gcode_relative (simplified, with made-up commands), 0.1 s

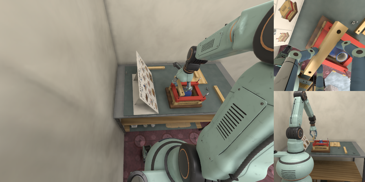R 418 -97 204, 7 -3 -100, 0 -100 3, 57, tips 0 -12 147, 41 27 148, -42 26 147. Base. Camera 38 206 737, 54 -3 -84, -5 -100 0

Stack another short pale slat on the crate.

G91 G1 X-0.2 Y0.0 Z-3.1 A0.0 B0.0 C0.0 S42.3
